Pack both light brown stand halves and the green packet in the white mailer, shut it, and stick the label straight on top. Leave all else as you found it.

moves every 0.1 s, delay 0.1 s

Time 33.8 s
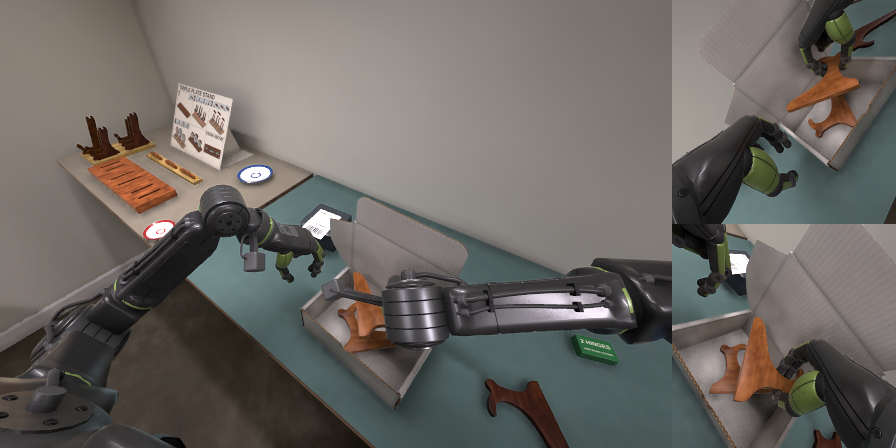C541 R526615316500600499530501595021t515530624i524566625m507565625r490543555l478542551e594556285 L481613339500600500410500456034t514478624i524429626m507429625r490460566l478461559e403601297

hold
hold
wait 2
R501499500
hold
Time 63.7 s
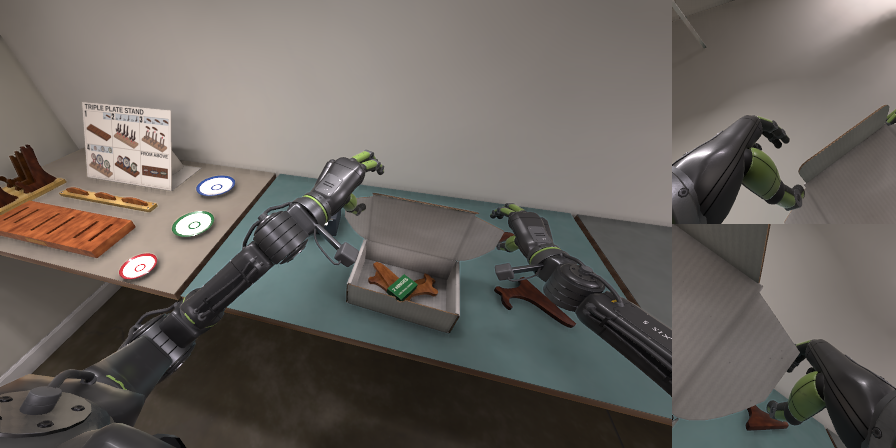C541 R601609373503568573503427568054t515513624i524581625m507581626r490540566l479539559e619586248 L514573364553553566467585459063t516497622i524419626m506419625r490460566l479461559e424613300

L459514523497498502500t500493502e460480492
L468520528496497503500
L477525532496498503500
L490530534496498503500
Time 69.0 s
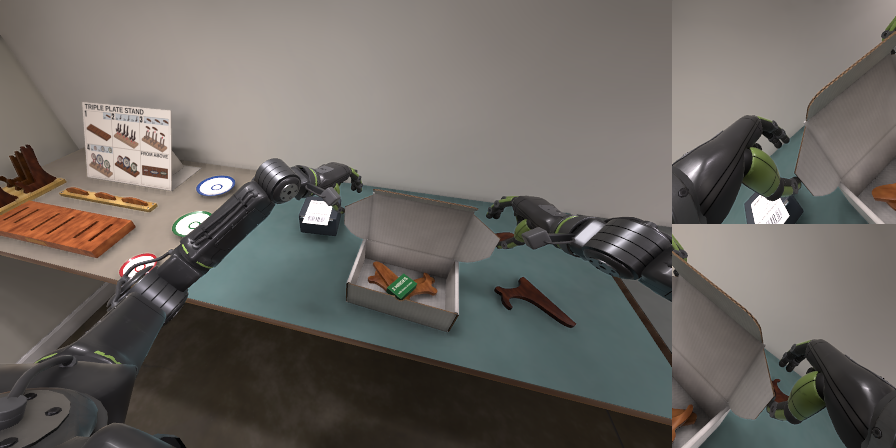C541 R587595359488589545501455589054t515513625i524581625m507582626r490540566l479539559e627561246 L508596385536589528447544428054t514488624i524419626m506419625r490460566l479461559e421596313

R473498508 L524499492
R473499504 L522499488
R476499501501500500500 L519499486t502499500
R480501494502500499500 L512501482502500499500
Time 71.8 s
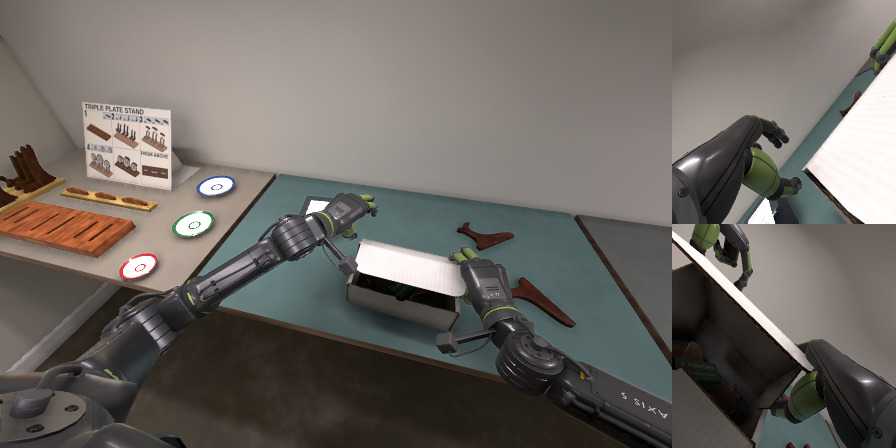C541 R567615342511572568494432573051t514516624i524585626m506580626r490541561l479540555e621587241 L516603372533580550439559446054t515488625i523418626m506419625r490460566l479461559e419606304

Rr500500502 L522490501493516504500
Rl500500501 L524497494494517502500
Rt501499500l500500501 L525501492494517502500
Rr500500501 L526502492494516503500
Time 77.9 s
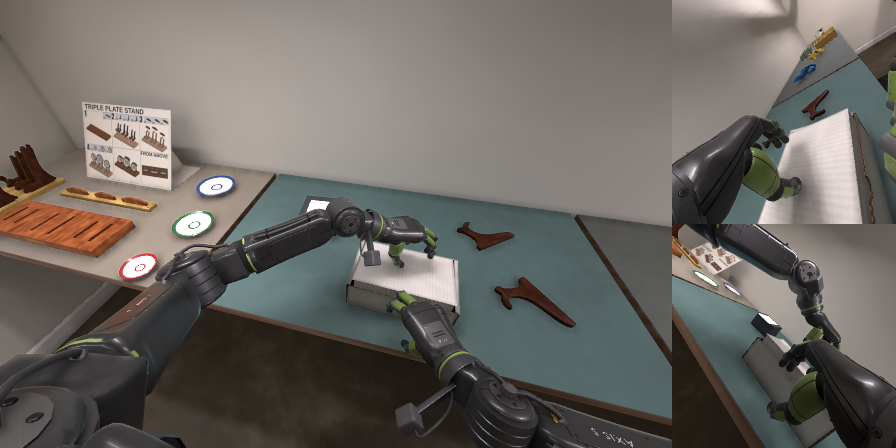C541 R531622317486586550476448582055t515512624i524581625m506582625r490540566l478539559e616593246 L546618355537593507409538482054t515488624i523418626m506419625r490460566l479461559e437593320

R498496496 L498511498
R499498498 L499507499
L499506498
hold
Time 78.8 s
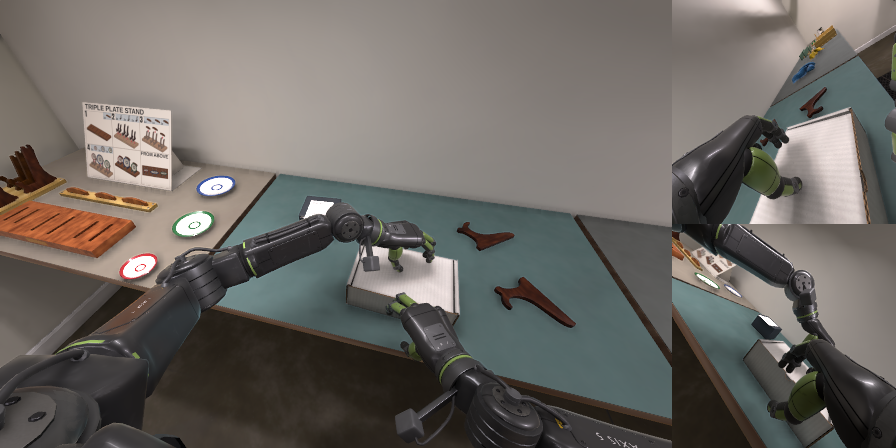C541 R531621315486586550475448582047t515516624i524577626m506578626r490540566l478539559e616593246 L545621355536593507409537482056t516489625i523418626m506419625r490460566l479461559e437595319

Rt500510500i500487500m500488500 L495475498500492501500t499499499
Rt500510500i500488500m500487500 L491477498499487502500t499496499
Rt500510500i500494500m500494500 L490483497499484503500
Rt500504500i500495500m500495500 L490490497499483503500t499498500
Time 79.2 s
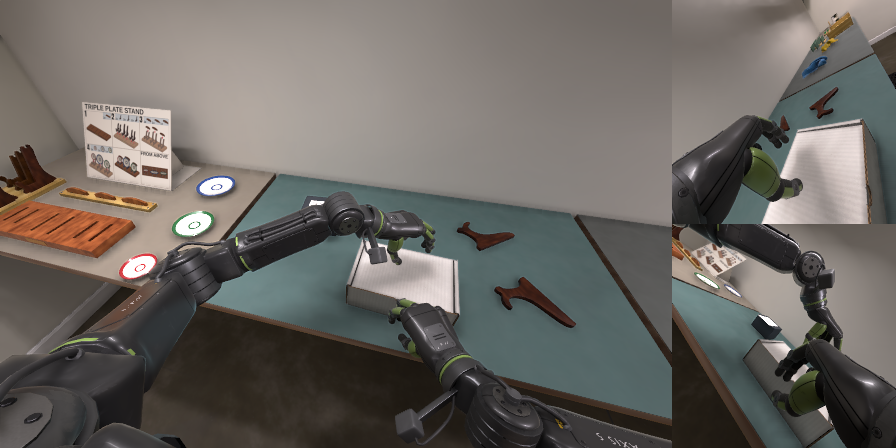C541 R531621315486586550475448582017t515530624i524561626m506561626r490540566l478539559e616593246 L543612354533594511412535469056t516489624i523418626m506419625r490460566l479461559e435592320

Rt500504500 L490493498499482503500t499499500
Rt501503499i499496499m500497499 L489493498499482503500
Rt501508498i499496498m500495498r500500497l500500498 L488493499499483502500
Rt500501500i500501500m500500499r500500501l501500500 L486495501499483501500
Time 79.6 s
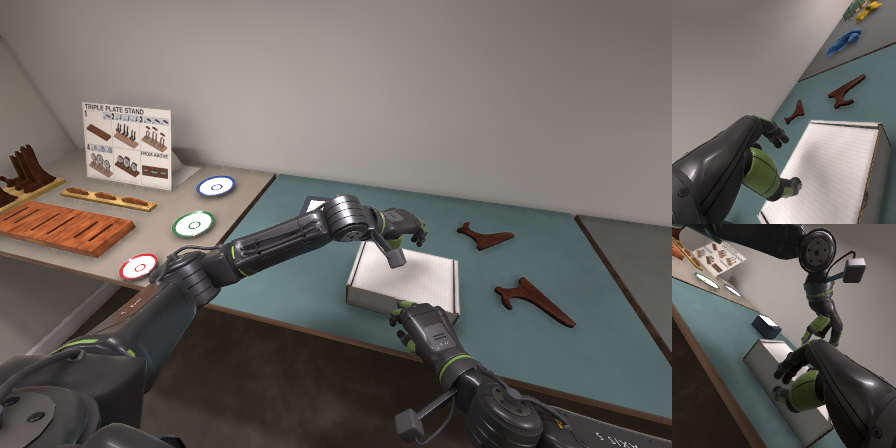C541 R531621315486586549475448582007t515535624i524557625m506558625r490540566l478539559e616593246 L538609354525595518422531446055t515488624i523418626m506419625r490460566l479461559e435593320

Rm500501501r500500501 L483498503500483499500
Rl500500501 L479500506502483498500
L474503511504483497500
L471506514506484496500e482508490
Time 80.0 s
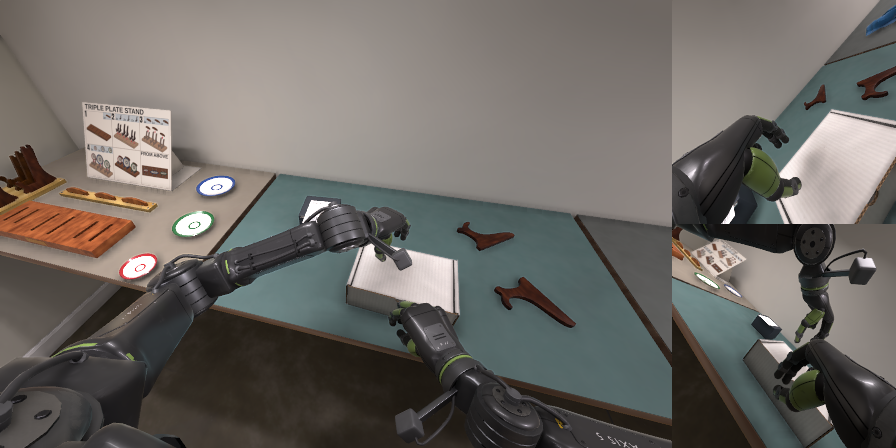C541 R531621315486586550475448582007t515536624i524558626m506558626r490540566l479539559e616593246 L530609357522594525439533428055t515488624i523418626m506419625r490460566l479461559e433596318

L469509516508485496500
L467511518509487495500
L466513520511488494500
L465514522512489494500
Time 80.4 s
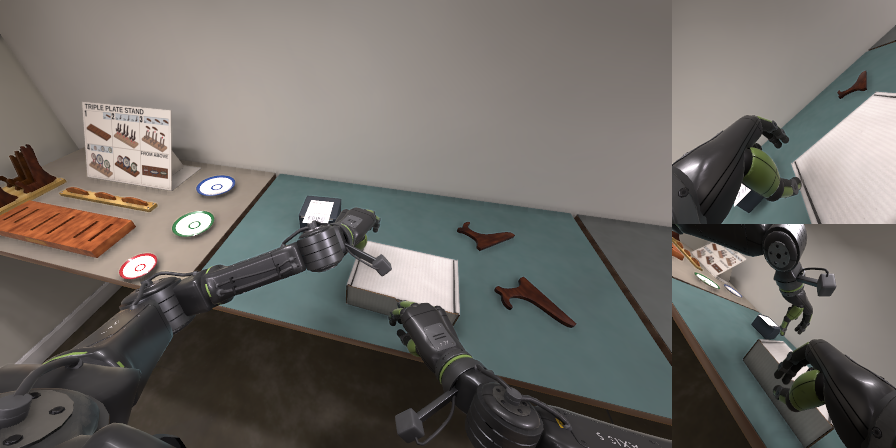C541 R531621315486586549475448582008t515536624i524558626m506558626r490540566l478539559e616593246 L516613366522589541459546421055t515488624i523418626m506419625r490460566l479461559e424601311

L464515523513489495500
L463516524514490495500e481511477
L464516524514490495500e485510478
L465516524514490496500e492513479
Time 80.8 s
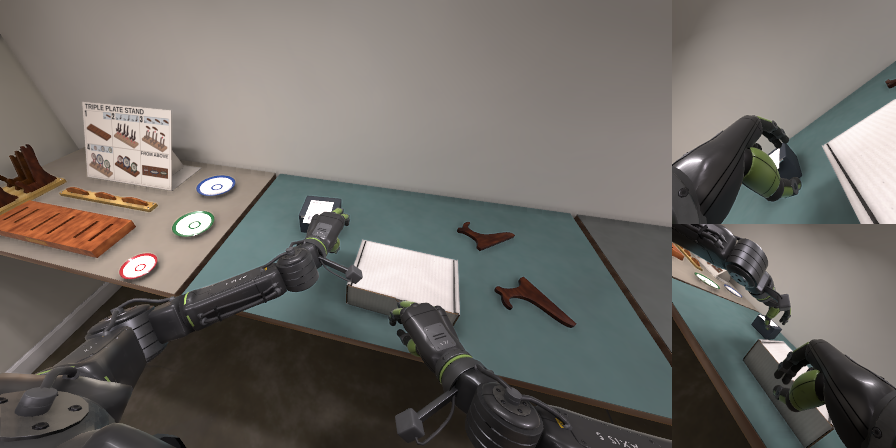C541 R531621316486586550475448582008t515536624i524558626m506558626r490540566l478539559e617593246 L500619377521577561476564427054t515488624i523418626m506419625r490460566l479461559e415606301

L465516524515490497500e497515480
R500499499 L468515522514491497500
L475511517511493498500
L483507511508495499500
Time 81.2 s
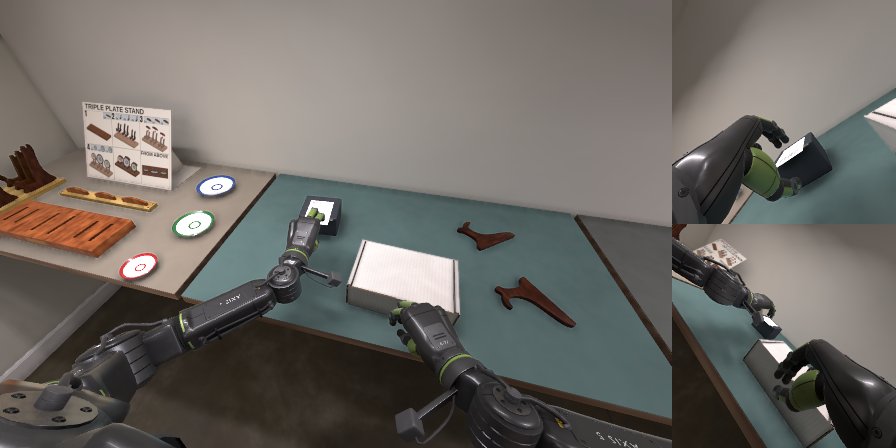C541 R531621316486586549475449582008t515536624i524558626m506558626r490540566l478539559e617593246 L485626388515562577489579439054t515488624i523418626m506419625r490460566l479461559e412612293

L491503505
hold
hold
hold
hold
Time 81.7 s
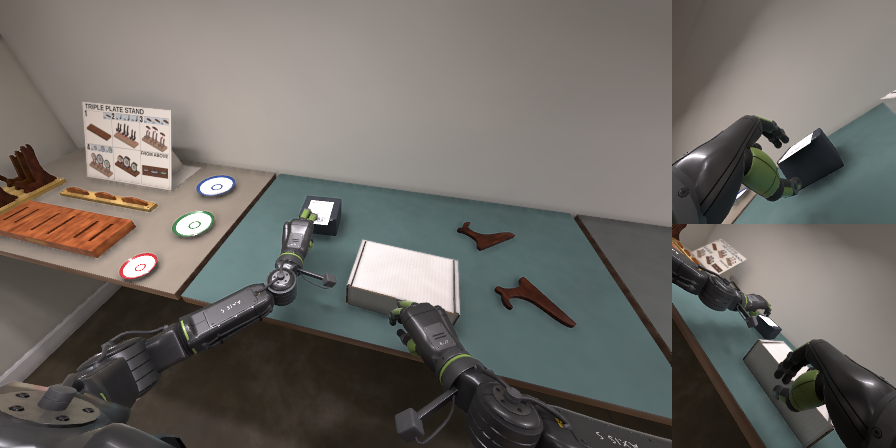C541 R531621316486586550475448582008t515536624i524558626m506558626r490540566l478539559e617593246 L482628390513558581491582443054t515488624i523418626m506419625r490460566l479461559e413614290

hold
L501498499
hold
L501498499
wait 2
Lt500493500i501507500m500507500
Lt500498500i500501500m500501500
Lt501492499i500504499m500504499r500500498l500500499
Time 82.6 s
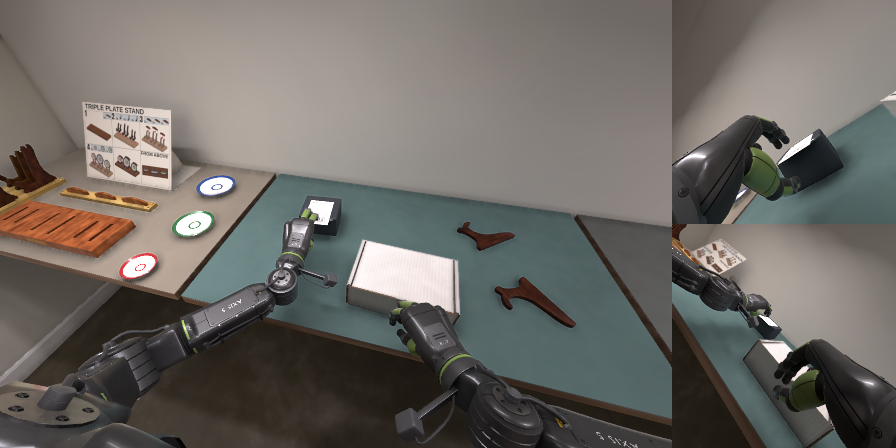C541 R531621316486586549475448582008t515536624i524558626m506558626r490540566l478539559e617593246 L482627390513558581491582443048t515485624i524422626m506422625r490460566l479461559e414614290

Lt500496500i500506500m500505500r500500499l500501500
Lt500496500i500505500m500505500r500500501
Lt500497500i500505500m500504500r500500501l500500501
Lt500497500i500503500m500503500
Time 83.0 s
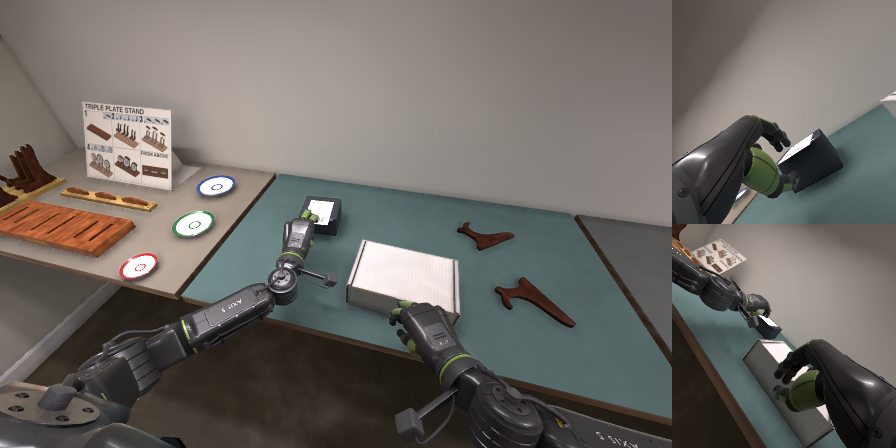C541 R531621316486586549475449582008t515536624i524558626m506558626r490540566l478539559e617593246 L482627390513558581491582443038t515480624i524427626m506427625r490460566l479461559e414614290

Lt500497500m500502500
Lt500491499i500505499m500505499r500500497l500500498
Lt500498500i500502500m500502500r500500499l501500500
L500499500t500493499i500504499m500504499r500500498l501500498
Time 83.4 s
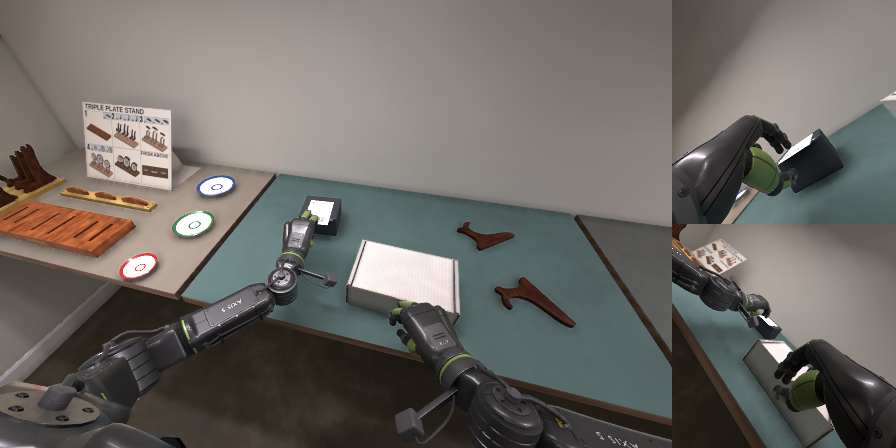C541 R531621316486586549475449582008t515536624i524558626m506558626r490540566l478539559e617593246 L482627390513558581491582443027t515474624i524432625m506431625r490460565l478461559e414614290

L501499507t500504501i500498501m500498501r500500502l500500501
L503499514l500500501
L503500516
L503500515i500499500
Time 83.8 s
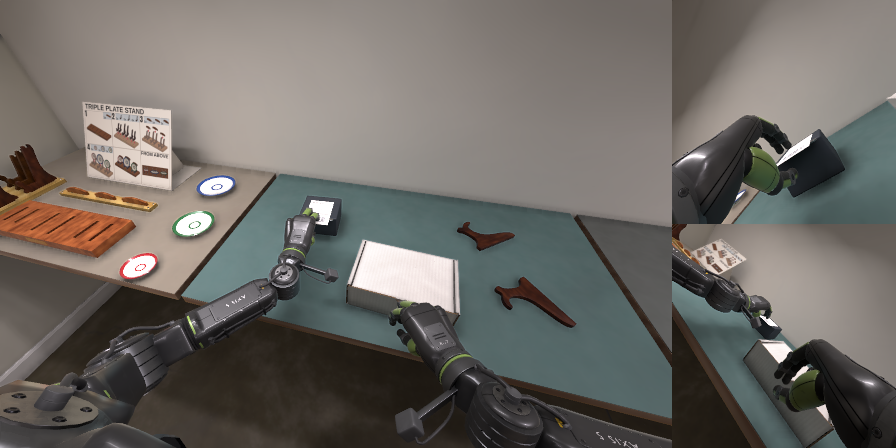C541 R531621316486586549475449582008t515536624i524558626m506558626r490540566l478539559e617593246 L483628395513558581491582443031t515476624i524430626m506430625r490460566l479461559e416614292

L502499513
L502498511
hold
hold
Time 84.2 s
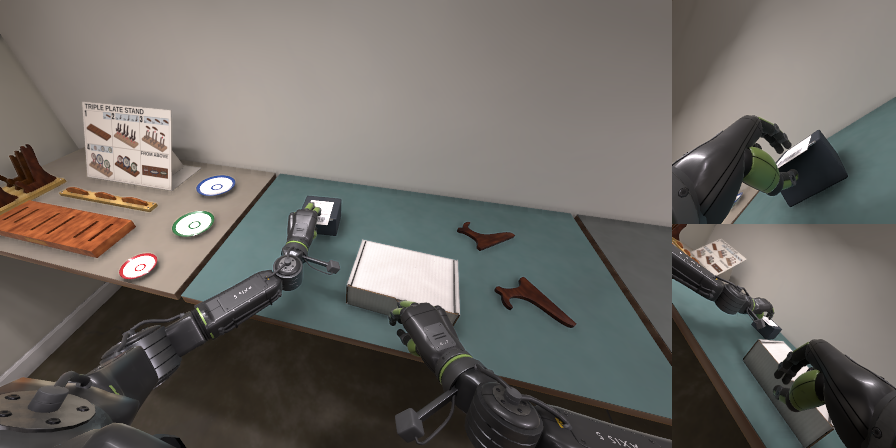C541 R531621315486586550475448582008t515536624i524558626m506558626r490540566l478539559e617593246 L484628401513558581491582443032t515477625i524430626m506430625r490460566l479461560e420614295

L500498499
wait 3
L500499499
L499500499
hold
L500499499501500500500
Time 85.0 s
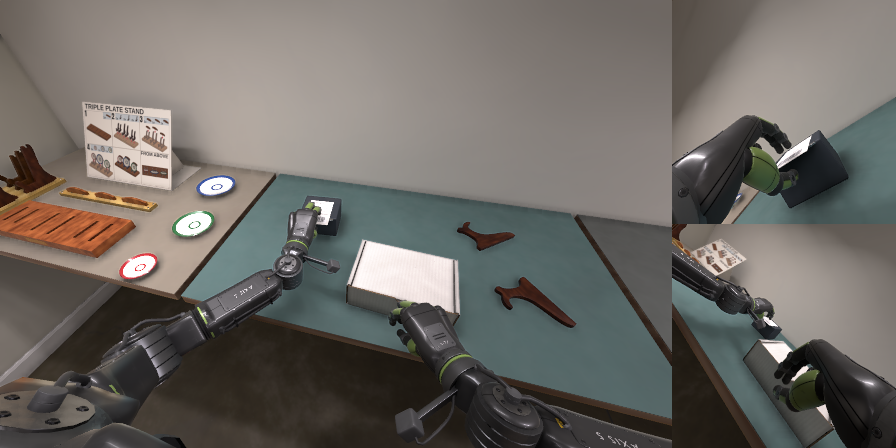C541 R531621315486586549475449582008t515536624i524558626m506558626r490540566l478539559e617593246 L484628401513558581491582443032t515477625i524430626m506430625r490460566l479461560e420614296

hold
Lt500498500i500502500m500502500
Lt500494500i500506500m500505500
Li500506500m500505500
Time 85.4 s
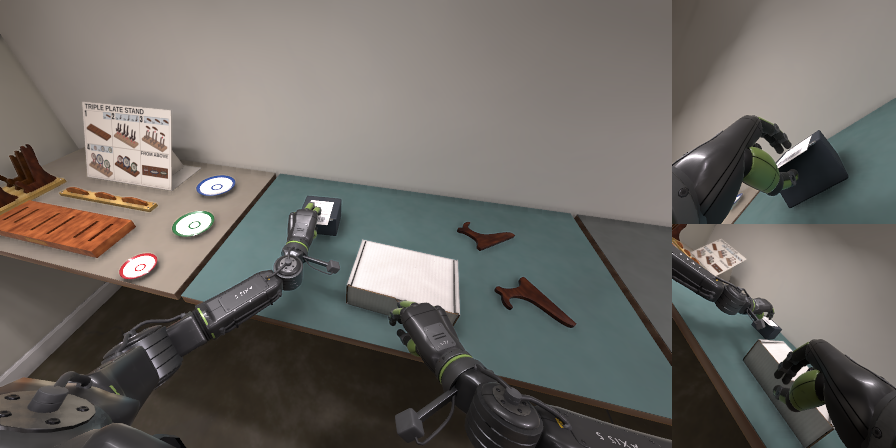C541 R531621315486586549475449582008t515536624i524558626m506558626r490540566l478539559e617593246 L484628401513557581491582444031t515477625i524430626m506430626r490460566l479461560e420614295

Lt500494500i500507500m500505500
Lt500495500i500506500m500505500
Lt500495500i500507500m500506500
Lt500495500i500507500m500506500
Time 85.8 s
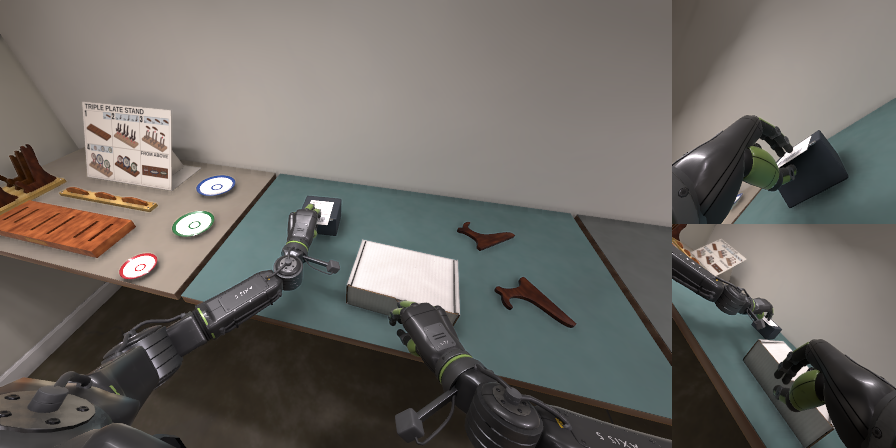C541 R531621316486586549475448582008t515536624i524558626m506558626r490540566l478539559e617593246 L484628401513557581491582444016t515469625i524439626m506437626r490460566l479461560e420614295

Lt500495500i500507500m500506500
Lt500495500i500507500m500506500
Lt500494500i500502499m500506500
Lm500505500
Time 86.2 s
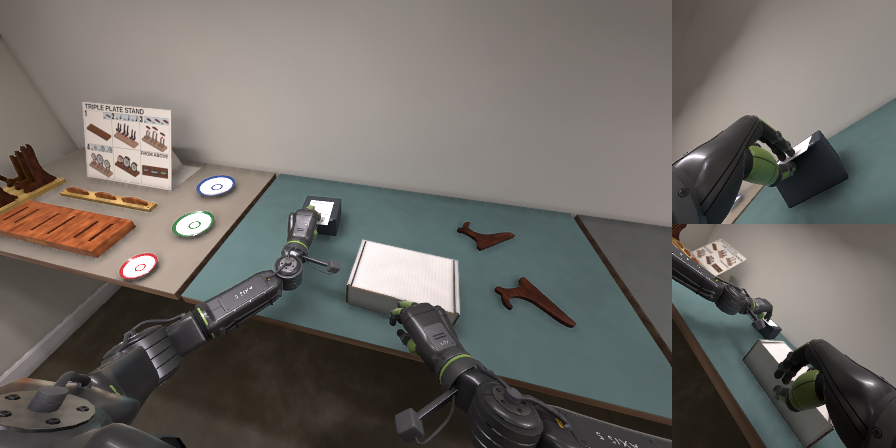C541 R531621316486586550475448582008t515536624i524558626m506558626r490540566l478539559e617593246 L484628401513557581491582444005t515465625i524445627m506444626r490460566l479461560e420614296

Lt500492497i498507498m500503498r500500499
Lt501488495i498509497m500505496r500500497l500500497
Lt501485494i497511497m499508495l501500497
Lr500500497
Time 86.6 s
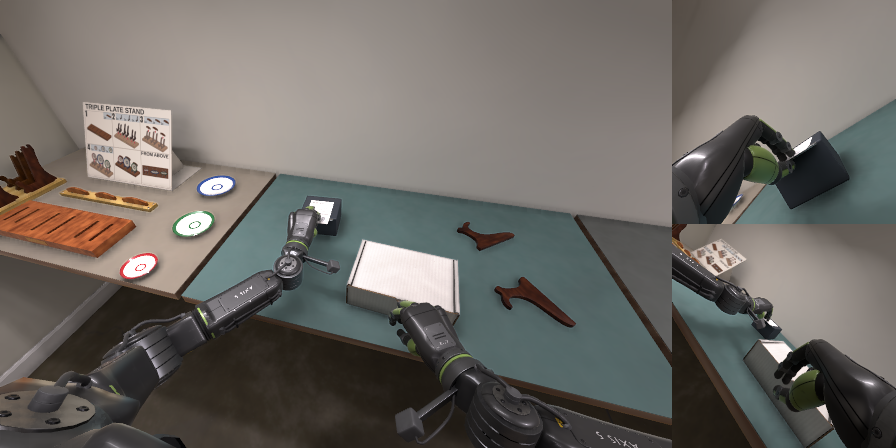C541 R531621316486586550475448582008t515536624i524558626m506558626r490540566l478539559e617593246 L484627401513557581491582444001t515462624i524447626m507446626r490460565l479461559e420614296

L500498499i498510496r500500497l501499497
L499492499t501488496r500500497
L499480497m500505497r500500497l500500498e491491506
L499466493m500504498r500500497l500500498e487487507
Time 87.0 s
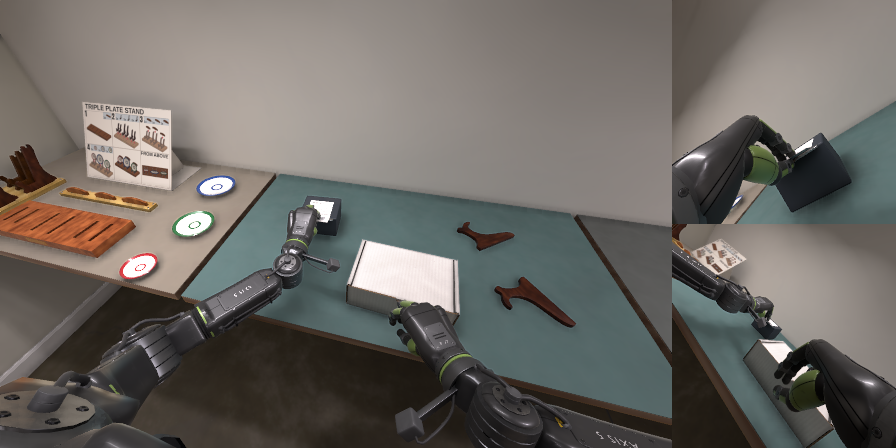C541 R531621316486586549475449582008t515536624i524558626m506558626r490540566l478539559e617593246 L484626401513557581491582444000t515460624i524449626m506448624r490460561l479460555e419614296

L498457489e486485507
L498454489i497506498r500499498l500499498e487484509
L499460491e490485509
L500468493
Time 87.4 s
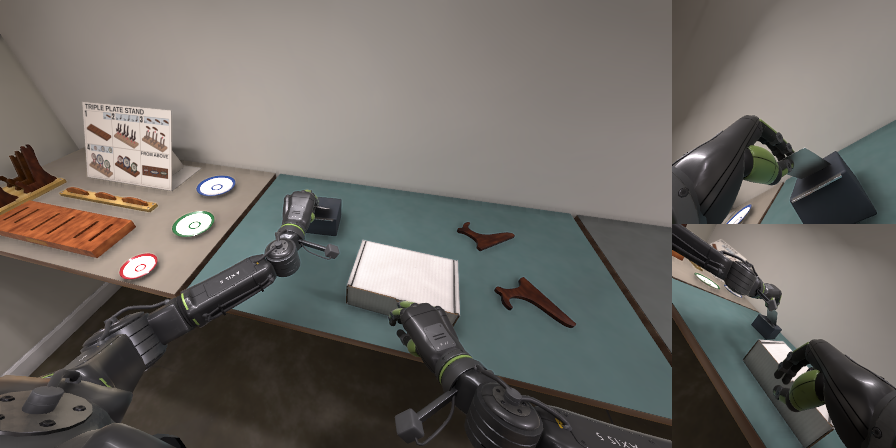C541 R531621315486586550475448582008t515536624i524558626m506558626r490540566l478539559e617593246 L483609398513557581491582444000t515460624i524450625m506448624r490460558l479460553e413607299

L500479496t502488496i498507497r500499499l500499499
L500490498
hold
Li499507497r499499499
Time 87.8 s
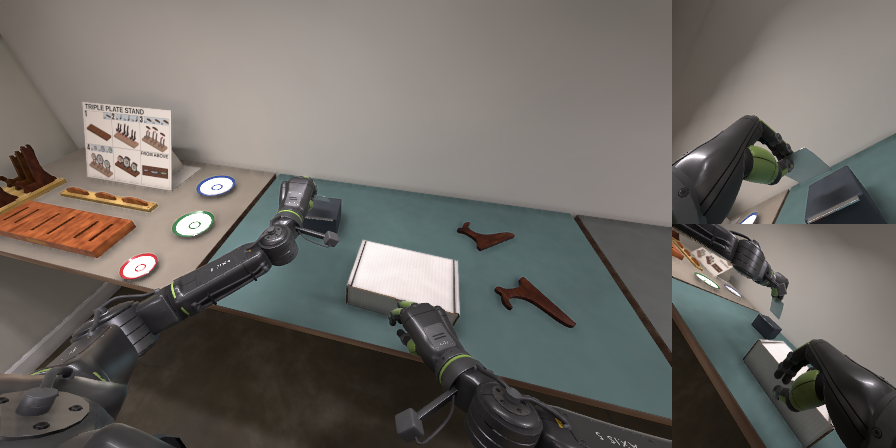C541 R531621316486586549475449582008t515536624i524558626m506558626r490540566l478539559e617593246 L483600396513557581491582443000t515460624i523450626m506448624r490459557l478459551e411604301

hold
R499495505498500500500 L506498494
R498487515494500498500 L516495487499501499500
R498479526489500497500 L527493480498502499500
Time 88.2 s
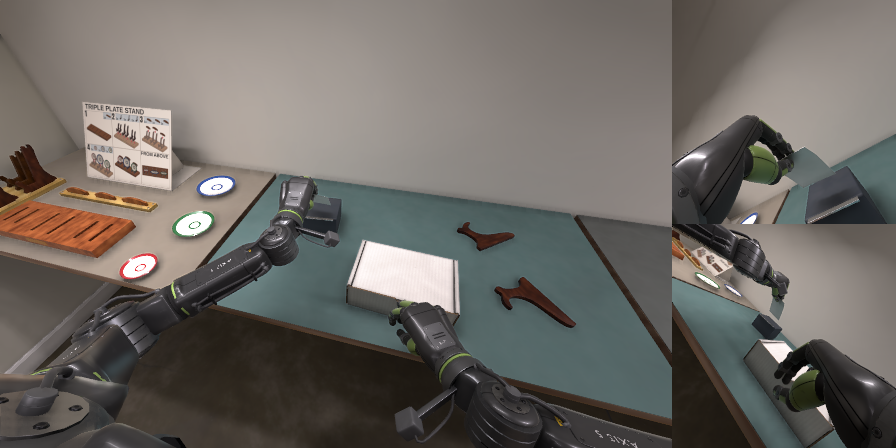C541 R531621317486586548475450583008t515536624i524558626m506558626r490540566l478539559e616592247 L484600395513557581491582444000t515460624i524450625m506448625r490458556l478458551e412604301

R498472535485500495500 L536491473498503499500e520507506
R501469541483499494500 L542490468498503499500e525509507
R505469542482496495500 L544491467498503499500e530511506
R514474540484492496500 L544493466498503499500e534511504
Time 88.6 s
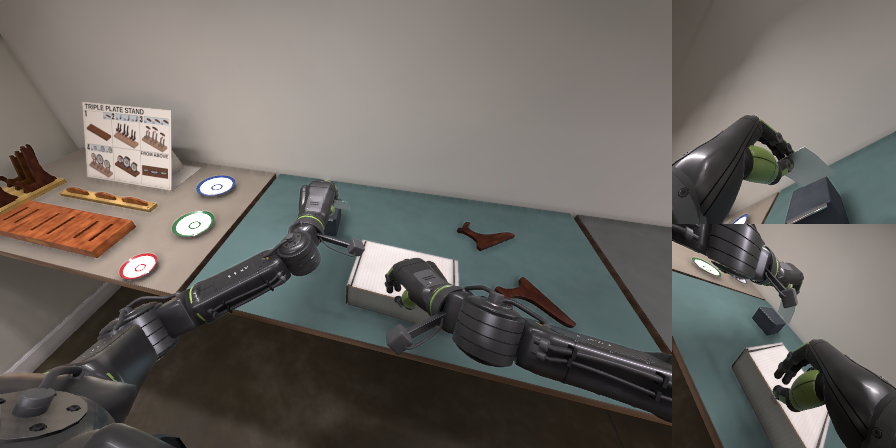C541 R531610331492595530472469591008t515536624i524559626m506558626r490540566l478539559e612577265 L499597384517559579490581441000t515460624i524450625m506448625r490458556l478458551e420608303

R524480537488488496500 L544493466498503499500e537511503
R532489531492485497500 L544496467498503499500e539511501
R538498523496482499500 L545498467498503499500e540510499
R541505516500481501500 L545500467498503499500e540508497
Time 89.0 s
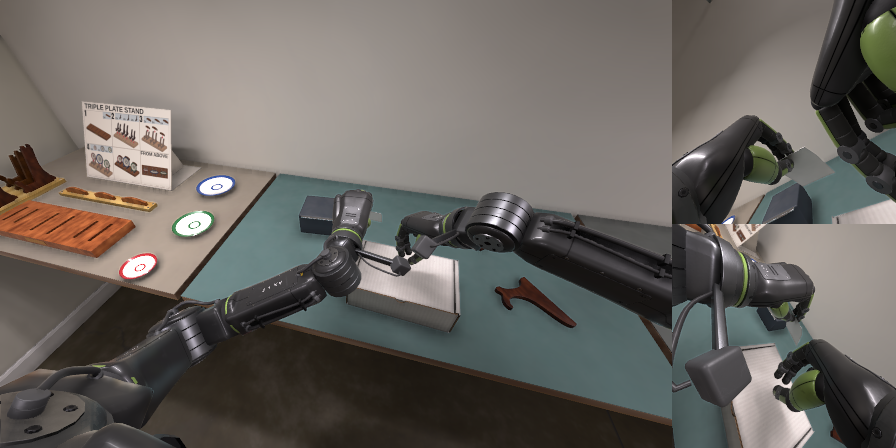C541 R540602347496599510455490589008t515536624i524559626m506558626r490540566l478539559e611562271 L519595370521562576489579439000t515460624i524450625m506448625r490458556l478458551e436613304

R541509511502481502500 L544503468498503499500e539508494
R540512507503482503500 L537505472498502499500e534506493
R539513505503482503500 L527504479498502499500
R533512504503484503500 L515502488
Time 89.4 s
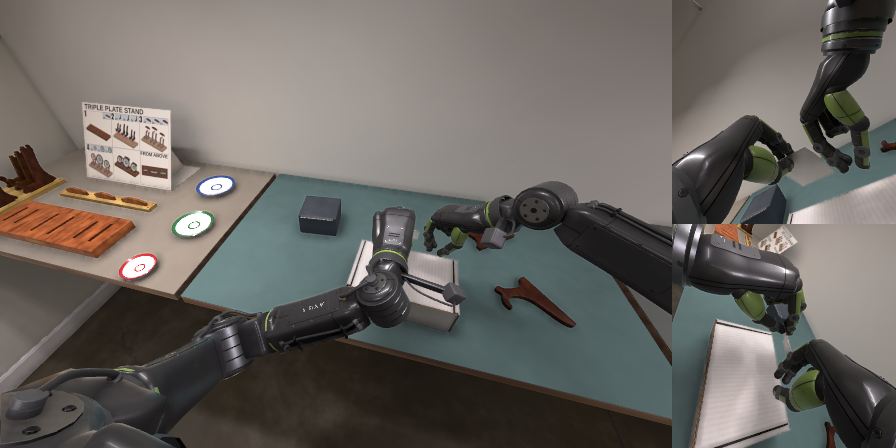C541 R558606353491599509433487573008t515536624i524559626m506558626r490540566l478539559e614565266 L537596356525564573488577437000t515460624i524450625m506448625r490458556l478458551e452616301

R524509503503487502500 L504501495
R513504502502492501500
R503501500
R499499499
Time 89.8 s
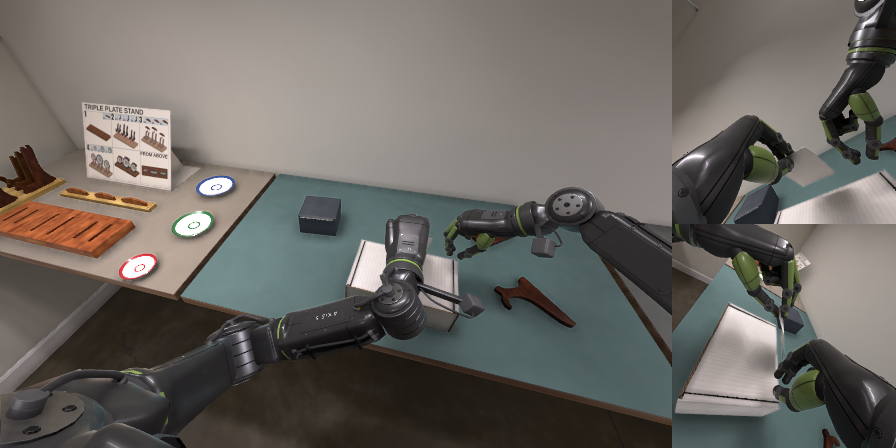C541 R569610355485598511421482559008t515536624i524559626m506558626r490540566l478539559e613571266 L541597353526564572487576437000t515460624i524450625m506448625r490458556l478458551e455617300

hold
hold
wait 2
L498499500
hold
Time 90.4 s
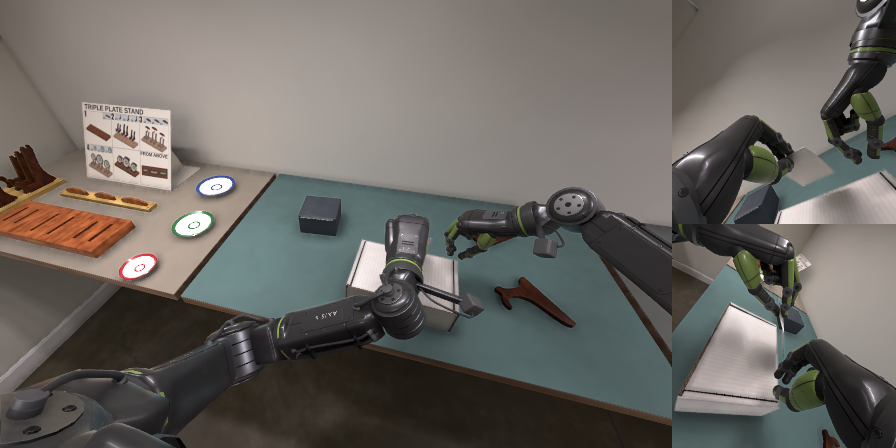C541 R570610355486598511421482559008t515536624i524559626m506558626r490540566l478539559e613571266 L541597353526564572487576437000t515460624i524450625m506448625r490458556l478458551e455617300

hold
L499501499
L498508498500499502500
L497516497501499503500
L497518496501499503500
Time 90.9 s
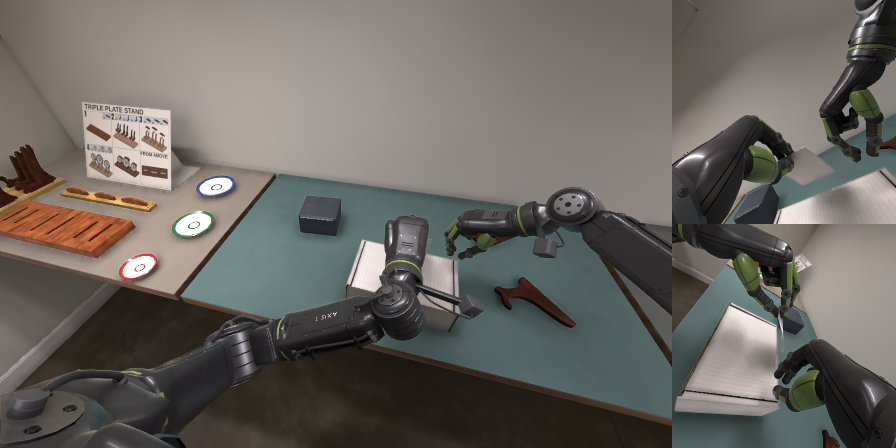C541 R570610355486598511421482559008t515536624i524559626m506558626r490540566l478539559e613571266 L541599353525564572487576437000t515460624i524450625m506448625r490458556l478458551e455618300

L497517495
L497515493
R497499499 L496513490
R490502501 L495511489
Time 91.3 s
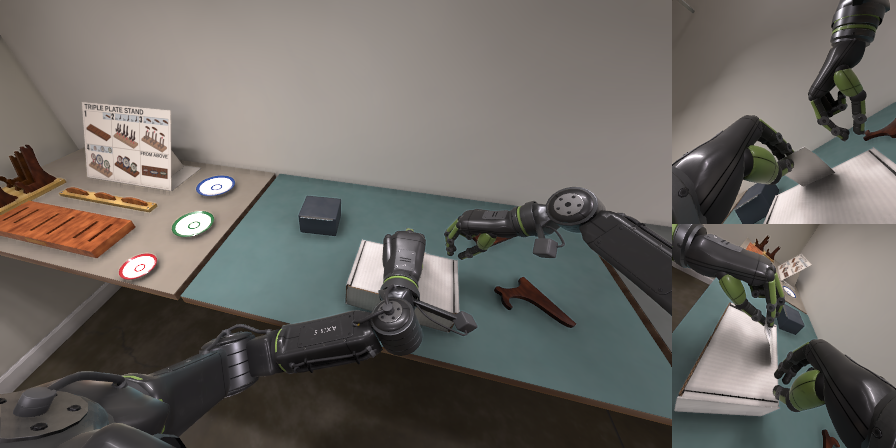C541 R570610355486598511421482559008t515536624i524559626m506558626r490540566l478539559e613571266 L540607351522564573485576437000t515460624i524450625m506448625r490458556l478458551e453620296

R480505504 L495511488e495503495
R469508508 L495512489
R460510511500500499500 L495512490
R458512511 L496513491
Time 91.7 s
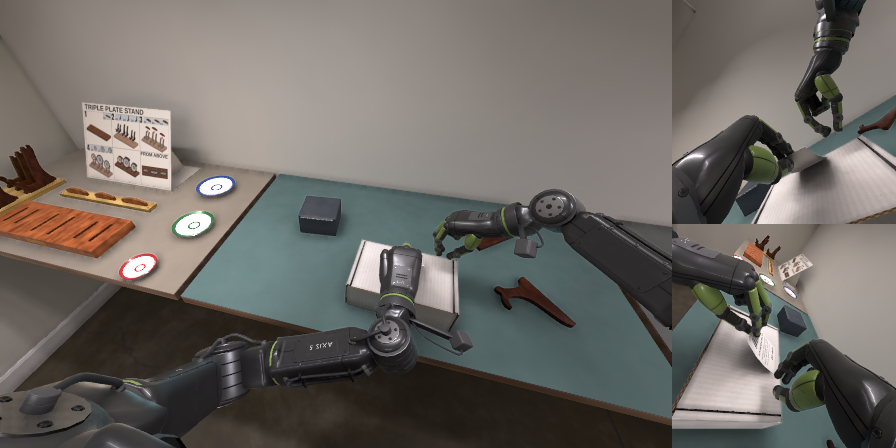C541 R562613358486598511421482559008t515536624i524559626m506558626r490540566l478539559e610572269 L539612347522564573485576437000t515460624i524450625m506448625r490458556l478458551e450622293

R460513510e479504518 L497513492
R471515507e483505513 L497513493
R483516503e489507507 L498511494
R493515500 L499507496
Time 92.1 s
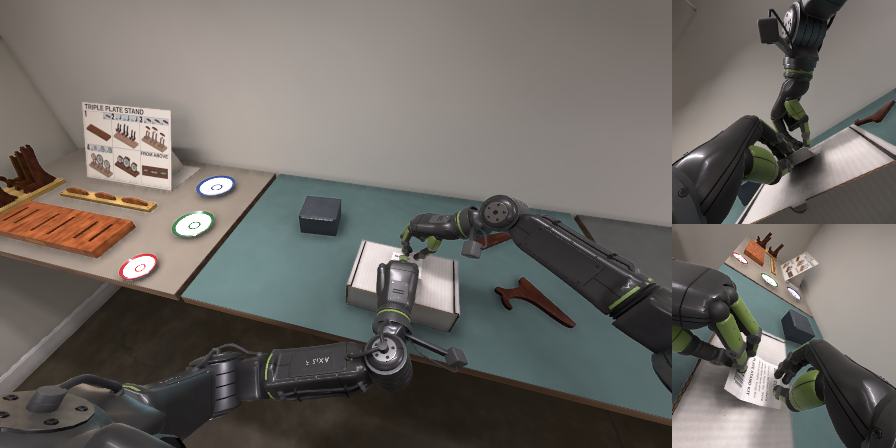C541 R546619362486599510421483559008t515536624i524559626m506558626r490540566l478539559e602575276 L538619343523564573485576437000t515460624i524450625m506448625r490458556l478458551e448624290

R497510499
R499509499
R499508499 L500499500500500500500
Rt500498501 Lt503488495r500499499
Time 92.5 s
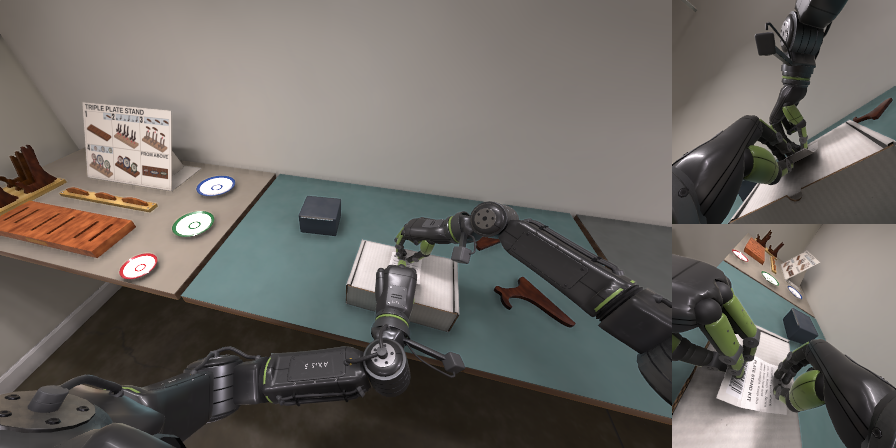C540 R544622363486598511421482559007t515536624i524559626m506558626r490540566l478539559e600576278 L537620343522564573485576437000t515460624i524449625m506448624r490458556l478458551e447625290

hold
hold
hold
R499508499t499497501 Lt501494498i499503499m500502499
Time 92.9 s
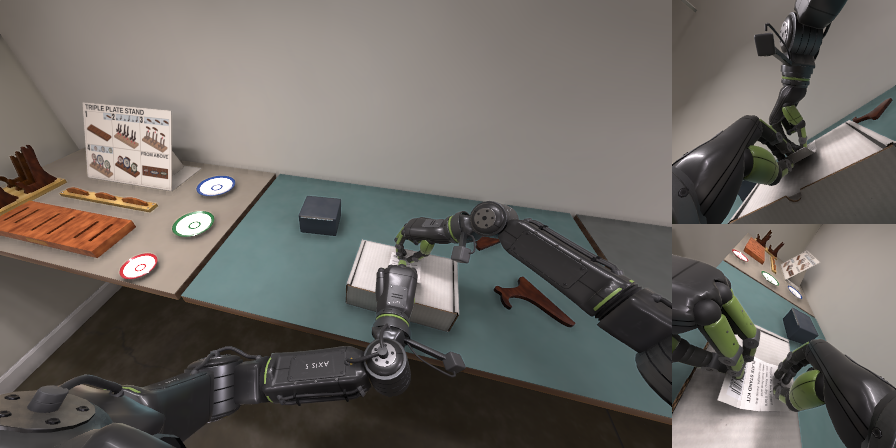C540 R544622363486598511421483559007t516537624i524559626m506558626r490540566l478539559e600576278 L537620343522564573485576437000t515460624i524449625m506448624r490457556l478458551e448625290

R499509499 Lt500500501i500499500m500500501
Lt500502500i500498500m500498500
Rt498497501 Lt500504500i500496500m500496500
Lt500507500i500490500m500492500r500501502l500501501
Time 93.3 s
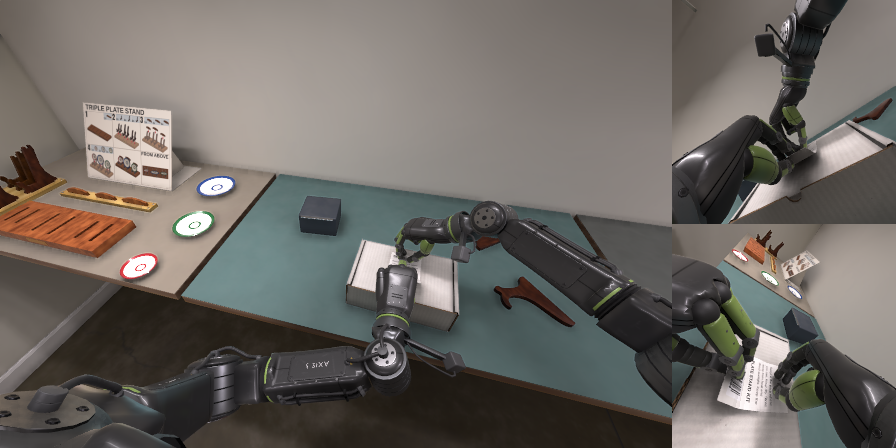C540 R544622364486598511421482559007t516536624i524559626m506558626r490540566l478539559e600576278 L538620343522564573485576437000t515461624i524448626m506447625r490457556l478458551e448625290

Rt498496501 Lt500509500r500503503l501503503
Lt500508500r500502506l501502505
Lt500506500r500501504l500501503
Rt497496501 Lm500499500l500500502
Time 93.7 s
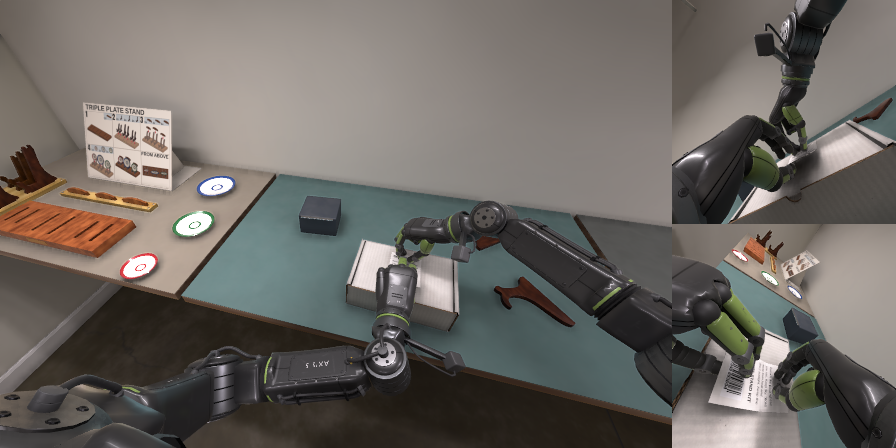C540 R544622364486598511421483559007t516536624i524559626m506558626r490540566l478539559e600576278 L538620343522564573485576437015t515470624i524439625m506440625r490460559l479461554e448625290

L498498496r500500502l500500502
L496497492
L495496488500500500500t499500500r500500502l501500502
L495494485r500500502l501500502
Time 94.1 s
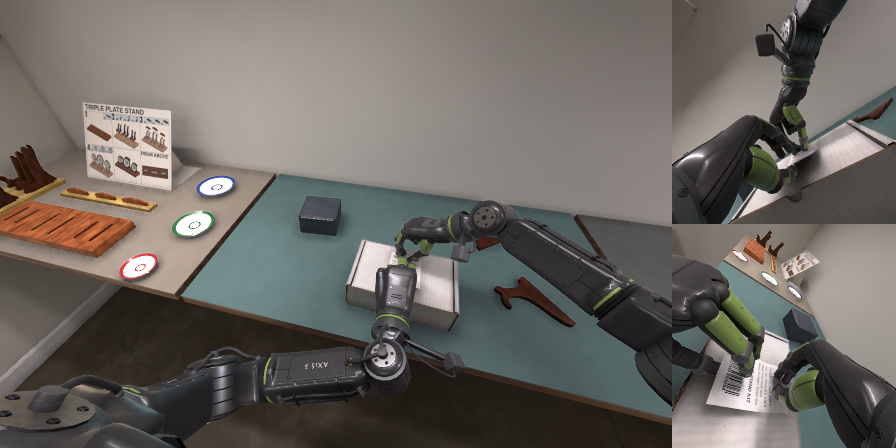C541 R544622363486598510421483559008t516536624i524559626m506558626r490540566l478539559e600576278 L537620342522564573486577437018t516471624i524438626m506439625r490460563l478461557e447625289

Rt494495501 L495493484t498500500r500500502
Rt494495501 L495496488t500497500r500500502l500500501
L496497491t500496500l500500501e498500499
Rt495494501 L497497492
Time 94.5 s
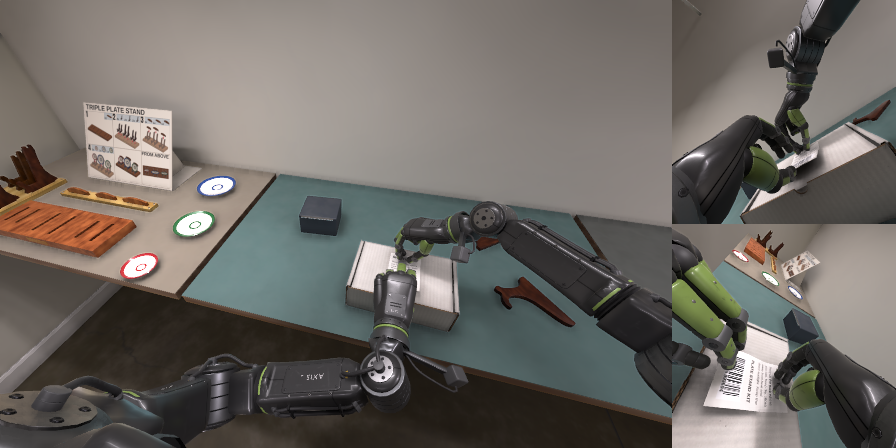C540 R544622364486598511421482559007t516537624i524559626m506558626r490540566l478539559e600576278 L535618337522564573486577437017t515471624i524438626m506439625r490460565l479461559e447626287

L498497494
R501509499
Rt495493501
L499500500
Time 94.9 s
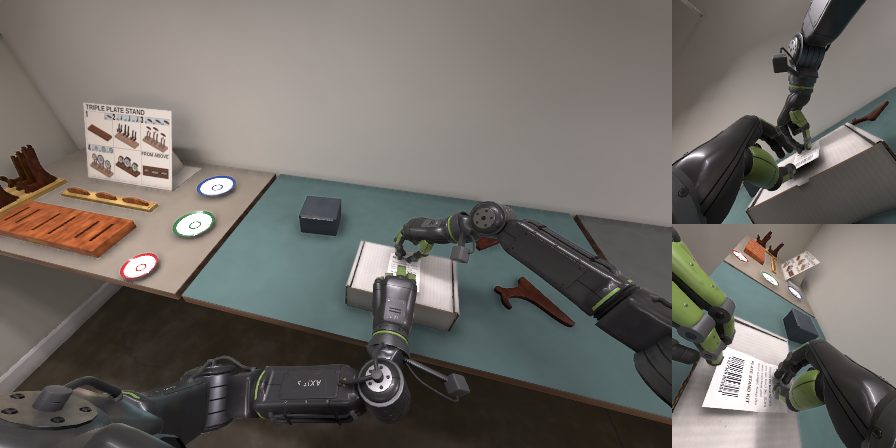C540 R544622364486598510421482559007t516537624i524559626m506558626r490540566l478539559e600576278 L535617334522564573485577437014t515468624i524438626m506439625r490460566l479461560e446626287

Rt494493501
hold
Rt494493501
L500500501
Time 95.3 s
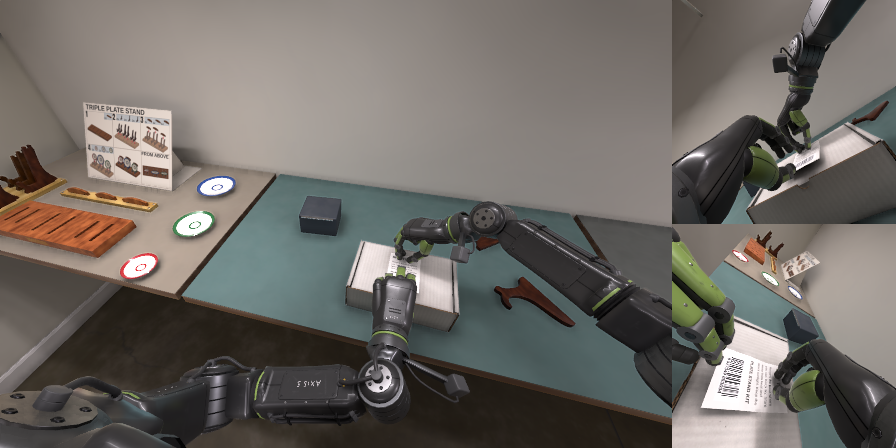C540 R544622363486598510421482559007t516536624i524559626m506558626r490540566l478539559e600576278 L535617334522564573485577437014t515468624i524438626m506439625r490460566l479461560e446626287

hold
Rt494492502
hold
hold
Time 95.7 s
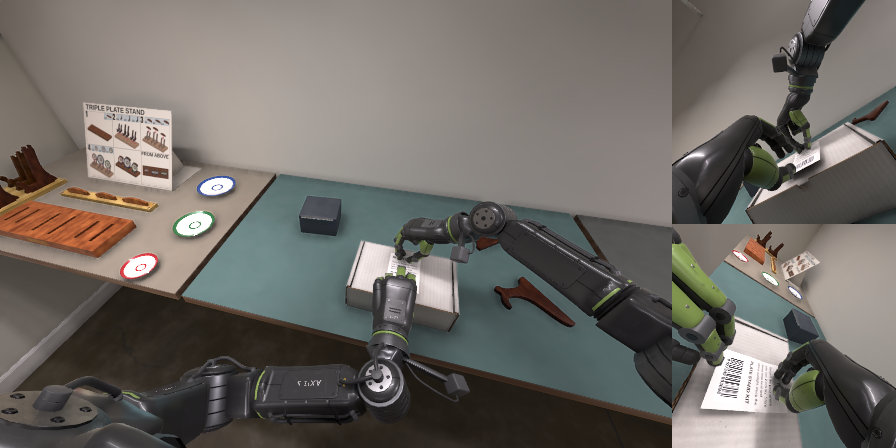C540 R544622363486598510421482559007t515536624i524559626m506558626r490540566l478539559e600576278 L535617334522564573485577437014t515468624i524438626m506439625r490460566l479461560e446626287

R502501499 L491493503t500508500i500493500m500492500
R502494498 L481486506t500513500i500487500m500487500
R499490491 L470479509
R495489482t501500500 L463473509e469489512
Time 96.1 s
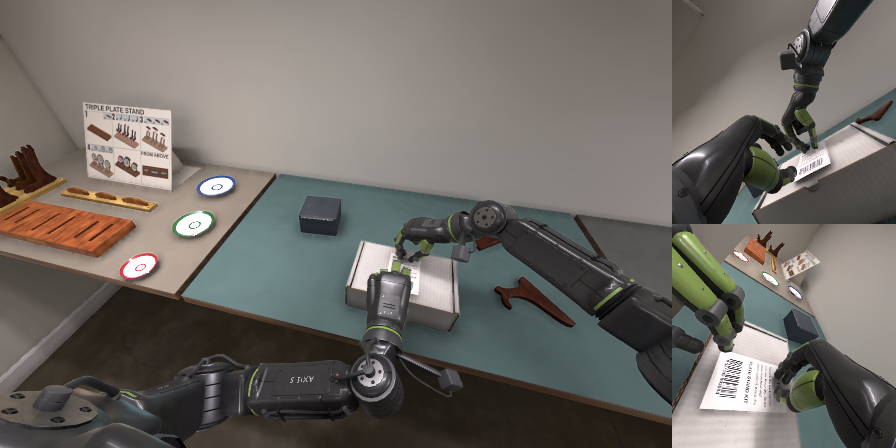C541 R544621363486599510421483559012t511531625i524559626m506558626r490540566l478539559e600576277 L531615335522564573485576437028t515474624i524432626m506431625r490460566l479461560e443626287

R493494476t504505499 L459470509e467486514
R493501476t505506499 L460471509e468485512
R496510485 L469477508e474486508
R499514496 L479484507e482489506
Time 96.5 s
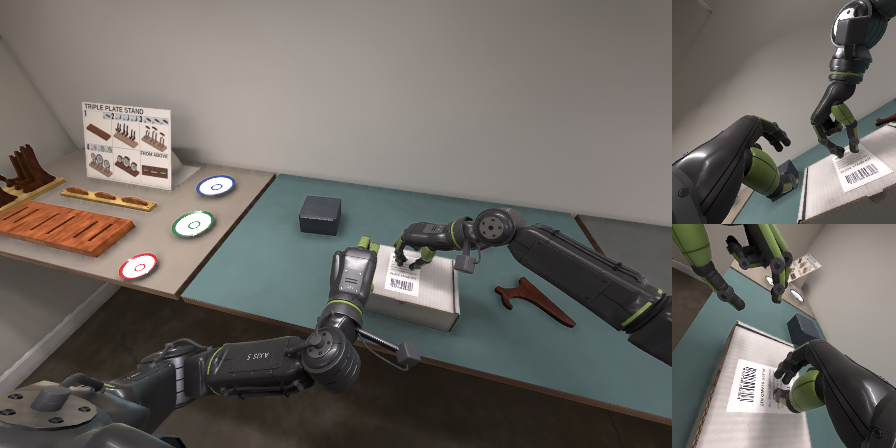C541 R542619354486598511421483559010t513533625i524559626m506558626r490540566l478539559e607575272 L514603339522564573485576437040t515480624i524425626m506426625r490460566l479461560e428620292

R500510500 L490492504
L497498500
R499499499
R498493497
